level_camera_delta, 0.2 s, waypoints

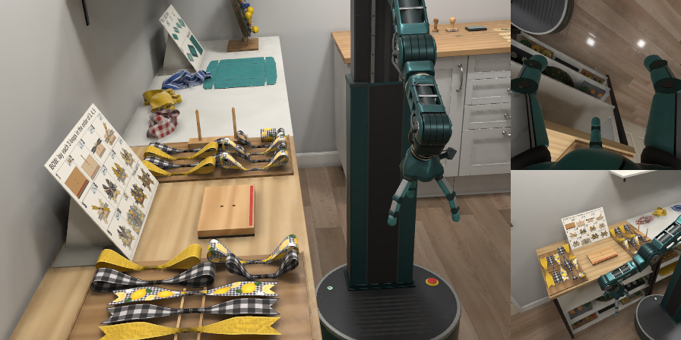R 341 710 1238, 0 100 0, 0 0 -100, 148, tips 0 -84 153, 73 42 153, -73 42 153. Base. Camera 1633, -3 42 90, 100 7 0

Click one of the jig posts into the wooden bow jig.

R500500500 B500500500
